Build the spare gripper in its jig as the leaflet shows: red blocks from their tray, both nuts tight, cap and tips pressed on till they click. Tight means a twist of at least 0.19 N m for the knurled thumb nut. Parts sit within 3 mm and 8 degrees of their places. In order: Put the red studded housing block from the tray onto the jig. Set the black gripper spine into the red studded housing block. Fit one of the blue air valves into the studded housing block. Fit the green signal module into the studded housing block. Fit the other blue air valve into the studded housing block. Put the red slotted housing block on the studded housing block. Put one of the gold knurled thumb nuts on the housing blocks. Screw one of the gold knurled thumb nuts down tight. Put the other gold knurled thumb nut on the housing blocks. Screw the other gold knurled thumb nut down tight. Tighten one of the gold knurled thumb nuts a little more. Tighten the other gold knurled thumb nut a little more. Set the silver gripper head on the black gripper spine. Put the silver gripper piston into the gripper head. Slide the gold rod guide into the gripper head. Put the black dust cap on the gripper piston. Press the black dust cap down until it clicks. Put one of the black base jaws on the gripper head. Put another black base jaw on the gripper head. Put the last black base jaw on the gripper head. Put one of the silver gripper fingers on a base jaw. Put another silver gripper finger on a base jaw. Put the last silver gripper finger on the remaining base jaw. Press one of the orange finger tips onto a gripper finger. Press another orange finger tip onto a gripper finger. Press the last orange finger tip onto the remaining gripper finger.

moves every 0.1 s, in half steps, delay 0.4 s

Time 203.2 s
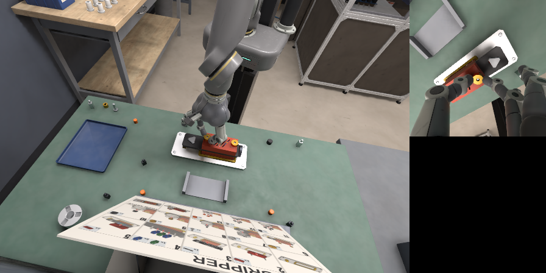C554 R517634353499600500435500576018t500478675i530595676m500520678r470595677e532476395

R497500500500510500500
R497500500500518500500
R499500502500522500500
R499500502500522500500
R499500502500514500500
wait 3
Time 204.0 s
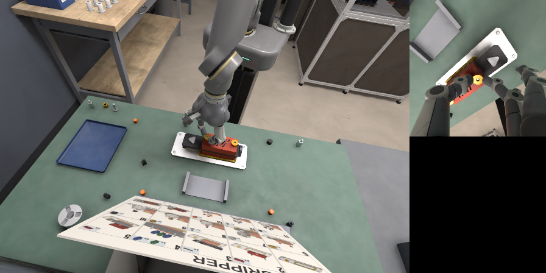C554 R517634353500600500444500583018t500478675i530595676m500520678r470595677e533476394

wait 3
R499498502t500513495m500480492
Rt500501500m500499500
Rt500499500m500501500
R498498499t500498500m500503500
R496492499t500497499m500503499
R491488498500500500500t500493499i500508496m500508499r500508496
R479486494500496500500t500483500i500518490m500515500r500517491
R464486488499490502500t500477500i500520488m500522500r500521487e477498507
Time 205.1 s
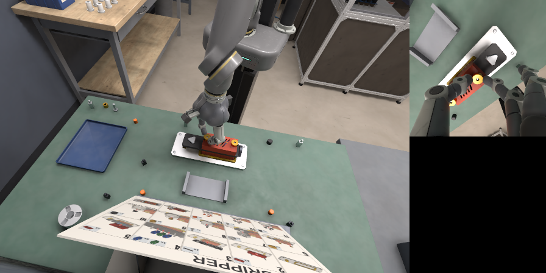C554 R517633353500600500448500585023t500476676i530595676m500522679r470595677e533476395

R445490480498484503500i500518488r500519487
R428494473496480505500t500488500i500513490m500511500
R413500466495476504500i500509493r500509492
R399506461494474505500i500506495r500505496
R388512455492472507500r500505496
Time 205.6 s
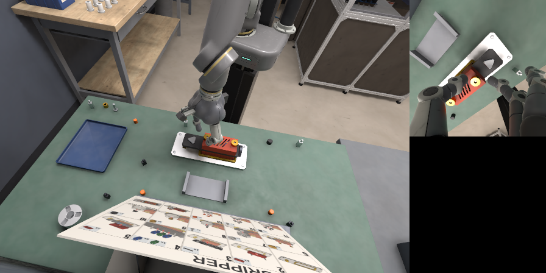C554 R509630351498600499442500581063t500456676i530615665m500542678r470614666e529475396

R387514450492470507500
R391514445492468507500
R392516441491468506500
R396516436491470506500r500501499
R396516431491470506500
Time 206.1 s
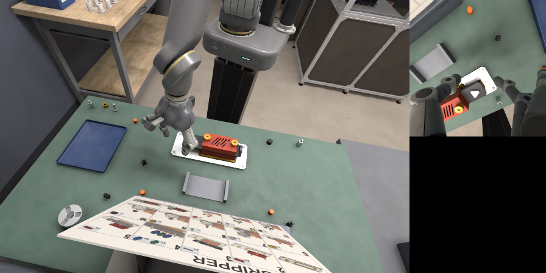C554 R484632341495600493425501566072t500451676i530624657m500546678r470622660e513482392

R400516427489468504500e420558497
R404516422489468504500e418566498
R406514419489470504500
R411514415488470503500
R419514418489472502500
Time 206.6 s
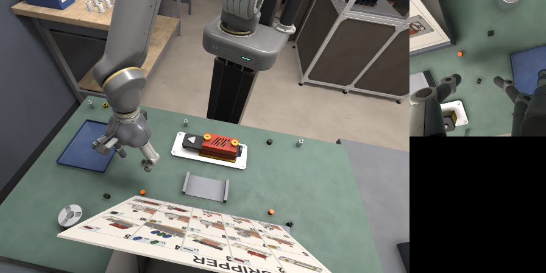C554 R455636323494599485408500540072t500451676i530624657m500547678r470625657e492496389

R428514426489474502500
R442512434492478501500
R456508446493484502500
R470506460493490502500
R482504474494492501500
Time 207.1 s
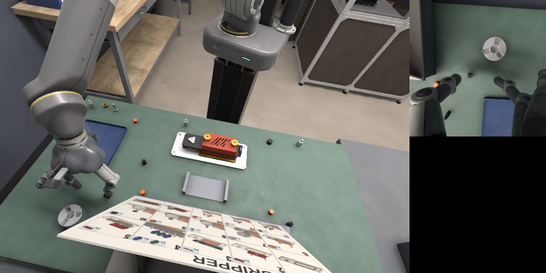C554 R428641300499597474400501509072t500451676i530624657m500547678r470625657e475519386

R492500487497496500500
hold
hold
hold
hold
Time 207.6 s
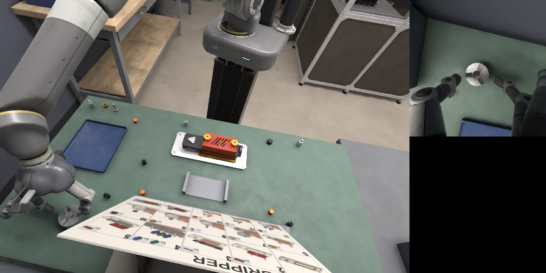C554 R420642290501596471400501499072t500451676i530624657m500547678r470625657e471532383

hold
R500500500
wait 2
R502502497
R504506495500498500500
R505514494
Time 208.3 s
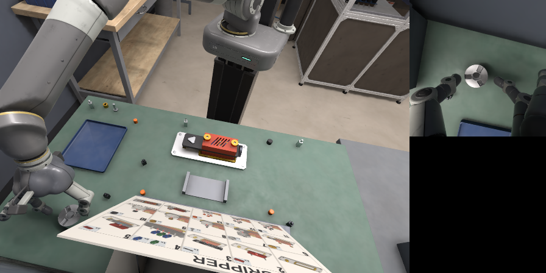C554 R420642290501596471400501499072t500451676i530624657m500547678r470625657e471532383

R504520495499498502500
R504524498
R503524500
R500518500
R500512500
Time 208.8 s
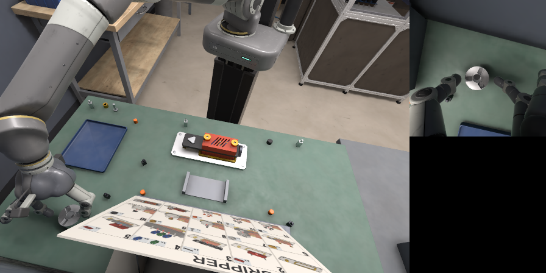C554 R421646289501596470400500498072t500451676i530624657m500547678r470625657e471534382

hold
R500502500
hold
hold
Rt500504500m500496500
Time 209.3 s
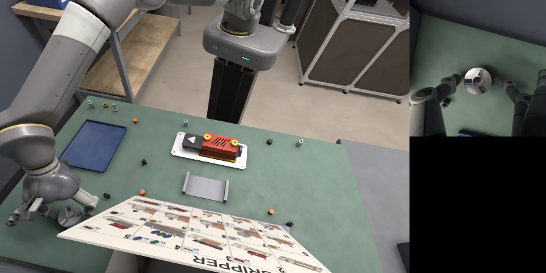C554 R422649289501595470400500498072t500451676i530624657m500547678r470625657e471537381

Rt500512500m500488500
Rt500512500m500488500
Rt500501500m500499500
Rt500505499i500498502m500491498r500497503
Rt500515496i500493506m500476493r500494505
Rt500525493m500463487r500493506
Rt500525493i500492506m500464487r500492506
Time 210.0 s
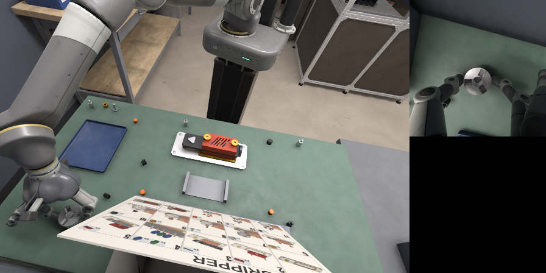C554 R422649289500595470400500498058t500458676i530624657m500540678r470625657e471537381

R500496500t500526493i500492506m500463487r500492506
R500488500i500492506r500492506
R502480504i500492505r500492505
R512472511500498500500i500492505m500462487r500492505
R523466520500494500500i500492505r500492505
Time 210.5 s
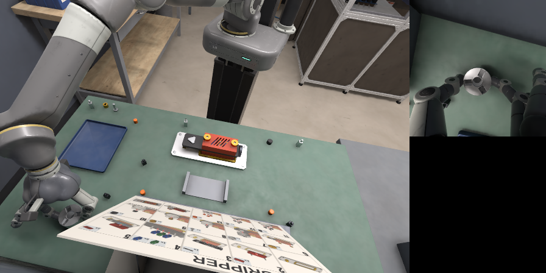C554 R422649289501595470400500498053t500460675i530615665m500536677r470615665e471537381

R539462532500490500500i500492505r500492505
R555464544501486498500i500492504r500492504
R571470559501482498500e504422548
R584476568500478500500e504420554
R594482579501476498500i500496501r500496501e510424553
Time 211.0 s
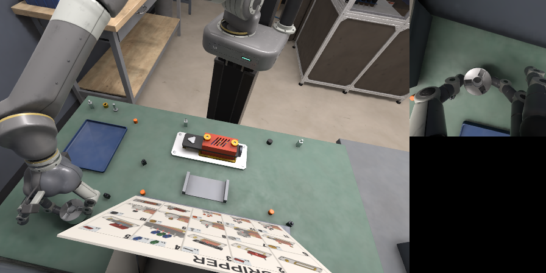C554 R427642293501595470400500494053t500461675i530603673m500537677r470604672e472525385

R598486582501474498500e513432552
R602490585501472498500e516440552
R603488583501474498500e517444550
R601488582502474497500
R600490583502472497500
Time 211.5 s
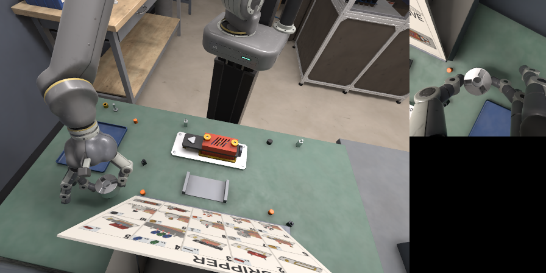C554 R453636314508595471404499471052t500461675i530594676m500537677r470595676e475504399

R600492583501474498500
R600490581501474498500
R595490577502474497500
R587490571502478497500
R572492560501482498500
